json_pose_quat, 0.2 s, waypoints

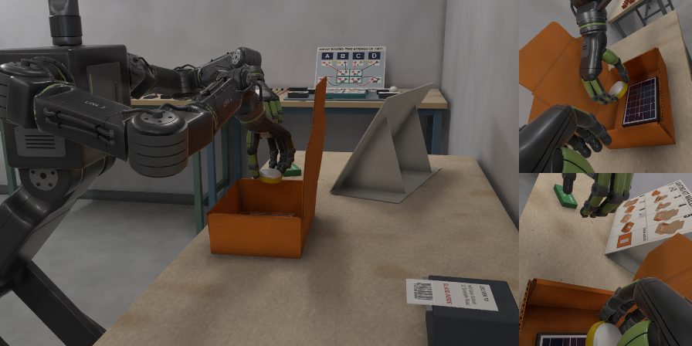R 441 46 129, 0 -1 -100, 52 85 -1, 45, tips 15 15 124, 21 73 125, 4 78 125, -13 72 122, -27 74 109. L 395 233 177, 9 -15 -99, -45 87 -17, 46, tips 15 -16 124, 21 -77 125, 4 -77 125, -13 -77 121, -28 -80 110. Base. Camera 629 -1134 434, -16 95 -25, 99 16 -2
{"right": {"position": [0.441, 0.046, 0.129], "rotation": [0.001, 0.272, 0.962, -0.003], "gripper": 0.045, "thumb": [0.015, 0.015, 0.124], "index": [0.021, 0.073, 0.125], "middle": [0.004, 0.078, 0.125], "ring": [-0.013, 0.072, 0.122], "little": [-0.027, 0.074, 0.109]}, "left": {"position": [0.395, 0.233, 0.177], "rotation": [0.025, -0.237, 0.968, -0.082], "gripper": 0.046, "thumb": [0.015, -0.016, 0.124], "index": [0.021, -0.077, 0.125], "middle": [0.004, -0.077, 0.125], "ring": [-0.013, -0.077, 0.121], "little": [-0.028, -0.080, 0.110]}, "base": [0.000, 0.000, 0.000]}

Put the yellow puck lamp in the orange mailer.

{"right": {"position": [0.441, 0.046, 0.119], "rotation": [0.002, 0.275, 0.962, -0.003], "gripper": 0.030, "thumb": [0.014, 0.026, 0.122], "index": [0.021, 0.072, 0.124], "middle": [0.004, 0.073, 0.125], "ring": [-0.013, 0.070, 0.121]}, "left": {"position": [0.396, 0.234, 0.176], "rotation": [0.026, -0.237, 0.968, -0.081], "index": [0.022, -0.078, 0.125], "little": [-0.027, -0.080, 0.109]}, "base": [0.000, 0.000, 0.001]}
